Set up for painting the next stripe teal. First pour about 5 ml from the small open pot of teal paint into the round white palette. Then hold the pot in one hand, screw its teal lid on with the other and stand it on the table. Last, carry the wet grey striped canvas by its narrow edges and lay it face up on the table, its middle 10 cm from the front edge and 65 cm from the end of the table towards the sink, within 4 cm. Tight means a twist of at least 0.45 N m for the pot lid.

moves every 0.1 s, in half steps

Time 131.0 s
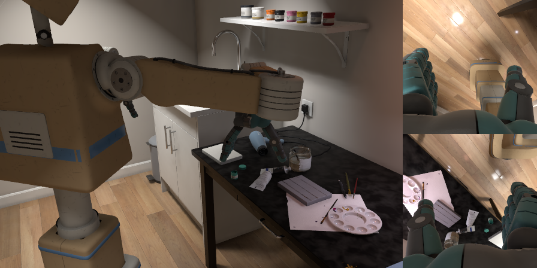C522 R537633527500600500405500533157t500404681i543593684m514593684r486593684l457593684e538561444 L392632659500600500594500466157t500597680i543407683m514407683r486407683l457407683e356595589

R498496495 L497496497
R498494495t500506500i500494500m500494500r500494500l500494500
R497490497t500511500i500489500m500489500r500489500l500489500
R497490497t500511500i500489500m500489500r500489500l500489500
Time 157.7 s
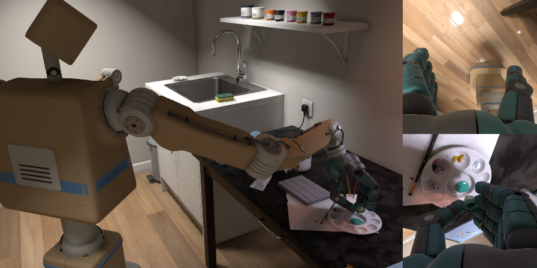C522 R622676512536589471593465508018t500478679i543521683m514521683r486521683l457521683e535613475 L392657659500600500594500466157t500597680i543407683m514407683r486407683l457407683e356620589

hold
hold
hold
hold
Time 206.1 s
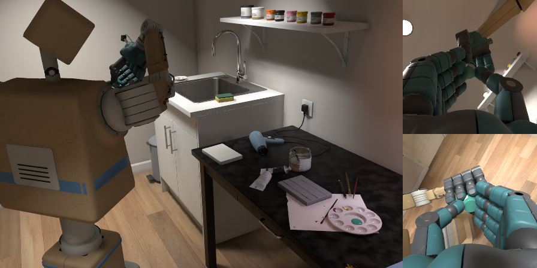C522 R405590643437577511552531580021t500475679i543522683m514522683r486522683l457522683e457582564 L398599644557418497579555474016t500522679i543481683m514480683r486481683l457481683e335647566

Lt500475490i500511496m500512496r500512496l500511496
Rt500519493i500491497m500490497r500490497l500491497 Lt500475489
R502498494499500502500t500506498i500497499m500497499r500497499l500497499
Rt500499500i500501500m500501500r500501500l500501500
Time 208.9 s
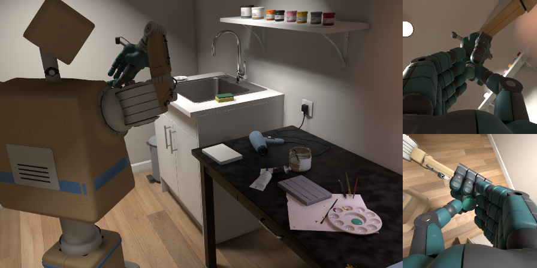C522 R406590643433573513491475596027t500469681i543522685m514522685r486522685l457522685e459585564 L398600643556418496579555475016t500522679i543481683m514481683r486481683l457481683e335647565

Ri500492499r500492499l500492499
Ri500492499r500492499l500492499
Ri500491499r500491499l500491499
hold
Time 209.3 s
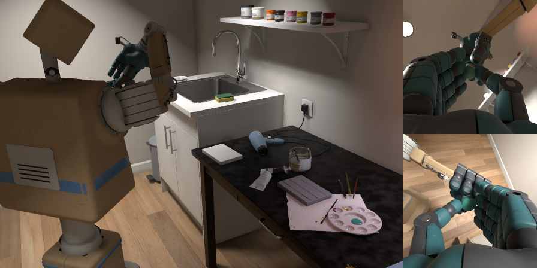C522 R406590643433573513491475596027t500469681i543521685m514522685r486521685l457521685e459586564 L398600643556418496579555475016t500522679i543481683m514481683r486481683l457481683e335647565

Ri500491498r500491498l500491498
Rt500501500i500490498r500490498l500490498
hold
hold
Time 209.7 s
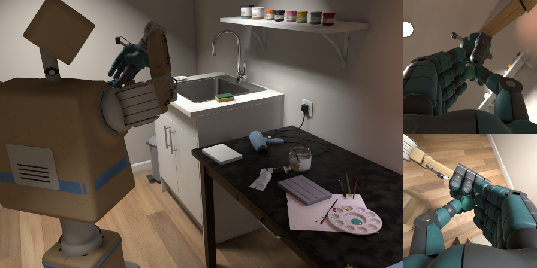C522 R406590643433573513491475596027t500468681i543521685m514521685r486521685l457521685e459586564 L398600643556418496579555475016t500522679i543481683m514481683r486481683l457481683e335647565

hold
hold
hold
Rt500507498i500493498m500493498r500493498l500493498
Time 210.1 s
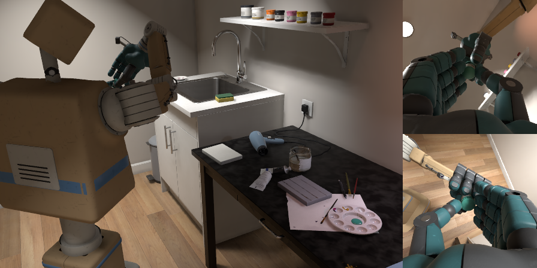C522 R406590643433573513491475596027t500468681i543520685m514521685r486520685l457520685e459586564 L398600643556418496579555475016t500522679i543481683m514481683r486481683l457481683e335647565

Rt500518494i500489496m500489496r500489496l500489496
Rt500528489i500484494m500484494r500484494l500484494
Rt500529488i500483493m500482493r500483493l500483493
Rr500482493
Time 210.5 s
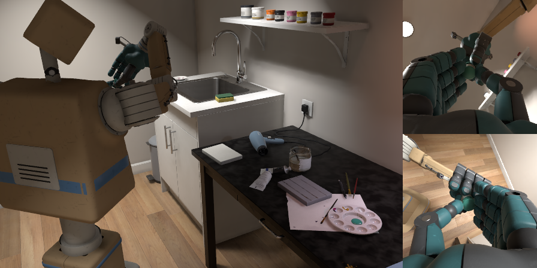C522 R406590643433573514492474596022t500472679i543520685m514520685r486520685l457520685e460586564 L398600643556417497579555475016t500523679i543481683m514481683r486481683l457482683e335647565

hold
R498498488496498500500t500526490
R498498488487508501500
R498498488476520501500
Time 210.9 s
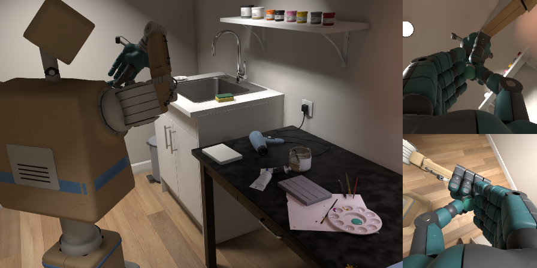C522 R406590643433573514498480598022t500472679i543520685m514520685r486520685l457520685e460586564 L398600643556417497580555475016t500523680i543482683m514482683r486482683l457482683e335647565

R498498488471526502500
R498498488471528502500
R498498488469530503500
R499498491469530503500
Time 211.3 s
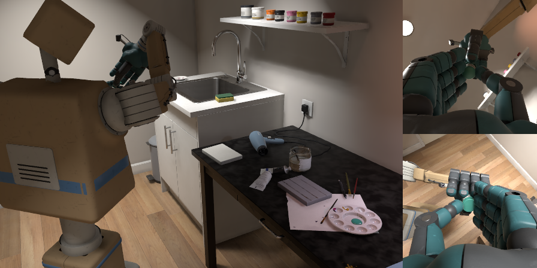C522 R406590643435575513520500598021t500472679i543519684m514519684r486519684l457519684e459585564 L398600643556417497579555474016t500523680i543481683m514481683r486482683l457482683e335647565

R499498491469530503500m500483493
R499498491471532503500
R499498491471532503500
R499498491471530502500
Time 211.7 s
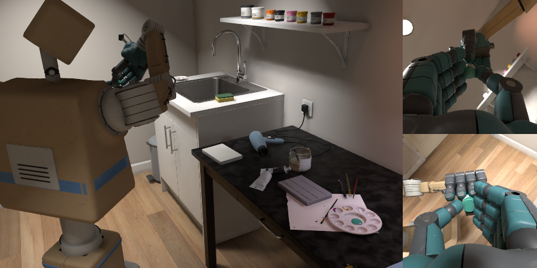C522 R406590643436576513540519590021t500472679i543519684m514519684r486519684l457518684e458584564 L398599643556418497579555473016t500523680i543481683m514481683r486481683l457481683e335647565

R499498491480520501500
hold
hold
Rt500520493i500488496m500488496r500488496l500488496
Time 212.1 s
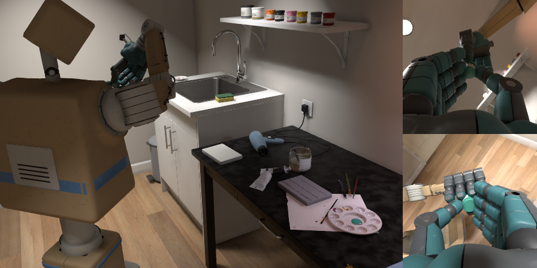C522 R406590643437577513545522587021t500472679i543519684m514519684r486519684l457518684e458583564 L398600643557418497579555473016t500523680i543481683m514481683r486481683l457481683e335647565

R499498491495502502500t500507498i500496499m500496499r500496499l500496499
Rt500499500i500501500m500501500r500501500l500501500
Rt500499500i500501500m500501500r500501500l500501500
Rt500498500i500502500m500502500r500502500l500501500
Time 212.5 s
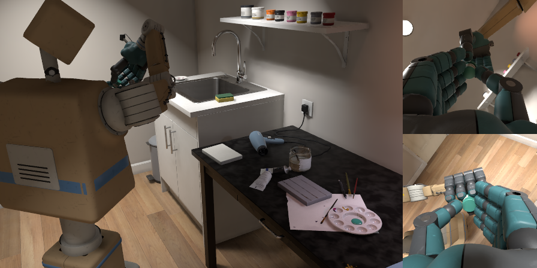C522 R406590643436576512545524586025t500470680i543521685m514521685r486521685l457521685e458583564 L398600643557418497579555474016t500523679i543481683m514481683r486481683l457481683e335647565

Rt500498500i500502499m500502499r500502499l500502499
Rt500494500i500505499m500506499r500506499l500505499
Ri500507499m500509498r500509498l500507499
Rt500497500m500508498r500508498 Lt500476490i500510497m500510497r500509497l500510497
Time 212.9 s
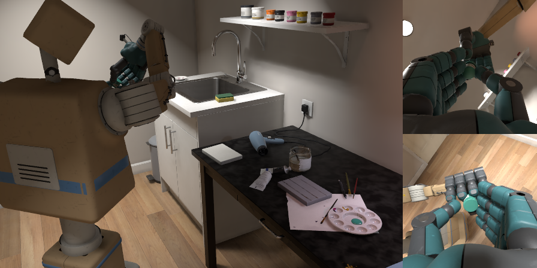C522 R405590643436576511545525586036t500466680i543528684m514528684r486528684l457528684e458583564 L398599644557418497579555474016t500523679i543481683m514481683r486481683l457481683e335647566

R502496494t500500501m500505499r500503500 Lt500481492i500507497m500508497r500507497l500507497
R502496494503498499500m500501500 Lt500483493m500507497
R502496494518480498500i500499500m500499500r500499500l500499500 Li500507497r500507497l500507497
R500498494536460497500t500502500 Lm500508497
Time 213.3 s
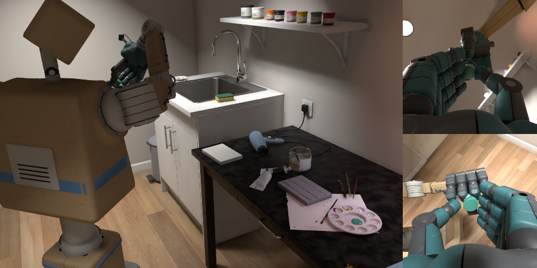C522 R406590643436576512536516592037t500466681i543529684m514529684r486529684l457529684e458583564 L398599644556418497579555474016t500522679i543480683m514480683r486480683l457480683e335647566

R502498494545452496500
R502498494545450496500t500502500
R504498495545450496500
R502498494540454497500t500503500i500497500m500497500r500497500l500497500
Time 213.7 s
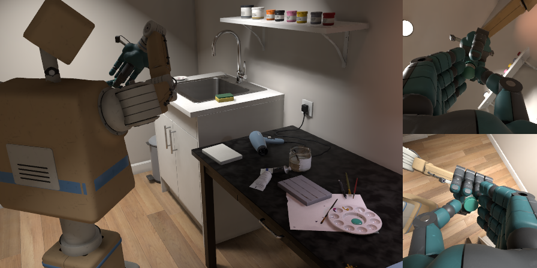C522 R406591643434574512498482598035t500468680i543529684m514529684r486529684l457529684e459585564 L398599644556418497579555474016t500522679i543480683m514480683r486480683l457480683e335647566

R502498494525472497500t500505500i500495500m500495500r500495500l500495500
Rt500505500i500495500m500495500r500495500l500495500
Rt500505500i500495500m500495500r500495500l500495500 Lt500482493i500508497m500509497r500508497l500508497
Rt500505500i500494500m500494500r500494500l500494500 Lt500479491i500510497m500510497r500510497l500509497
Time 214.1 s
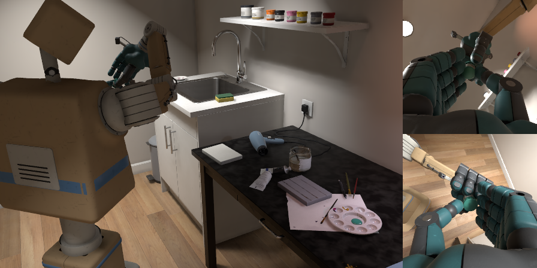C522 R406591643433574512490475596028t500472681i543525684m514525684r486525684l457525684e459585564 L398599643556418497579555474016t500522679i543480683m514480683r486480683l457481683e335647566

Rt500500499i500494500m500494500r500494500l500494500 Lt500476489i500511496m500511496r500511496l500511496
Rt500499500i500493499m500498499r500493499l500493499 Lt500475489m500512496
Ri500492499r500492499l500492499
Rt500501500i500492499r500492499l500492499
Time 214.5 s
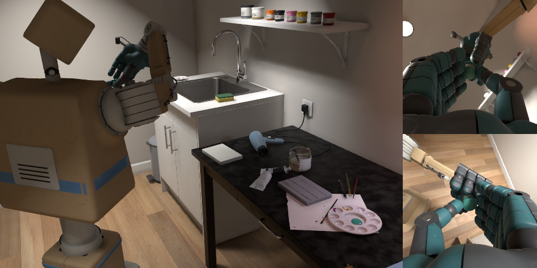C522 R406590643433574513491475596027t500470681i543523685m514523685r486523685l457523685e459585564 L398599643556418497579555474016t500522679i543481683m514481683r486481683l457481683e335647565

Ri500492499r500492499l500492499
Ri500492499r500492499l500492499
Ri500491499r500491499l500491499
hold
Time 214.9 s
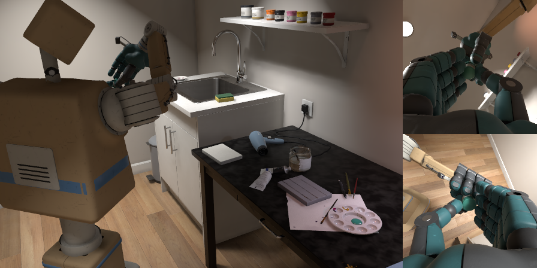C522 R406590643433573513491475596027t500470681i543522685m514522685r486522685l457522685e459586564 L398600643556418496579555475016t500522679i543481683m514481683r486481683l457481683e335647565

Ri500491498r500491498l500491498
Ri500490498r500490498l500490498
hold
hold
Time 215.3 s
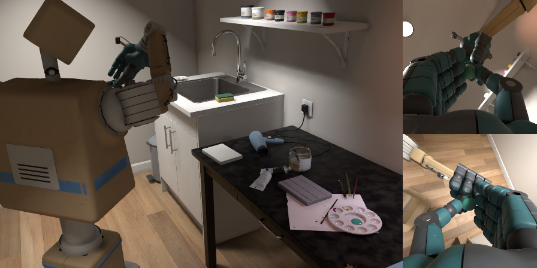C522 R406590643433573513491475596026t500470681i543521685m514522685r486521685l457521685e460586564 L398600643556418496579555475016t500522679i543481683m514481683r486481683l457481683e335647565

hold
hold
hold
Rt500507498i500493498m500493498r500493498l500493498
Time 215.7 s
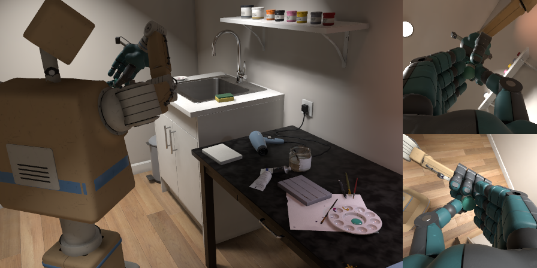C522 R406590643433573513491475596026t500469681i543521685m514521685r486521685l457521685e460586564 L398600643556418496579555475016t500522679i543481683m514481683r486481683l457481683e335647565

Rt500518494i500489496m500489496r500489496l500489496
Rt500528489i500484494m500484494r500484494l500484494
Rt500530487i500483493m500482493r500483493l500483493
Rt500528488r500482493
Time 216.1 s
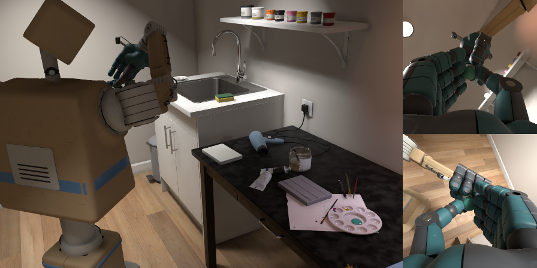C522 R406590643433573514492475596022t500473679i543521685m514521685r486521685l457521685e460586564 L398600643556418497579555475016t500522679i543481683m514481683r486481683l457481683e335647565

Rm500483493
R500498489496498500500t500526489
R500498489487510501500
R500498489478522502500
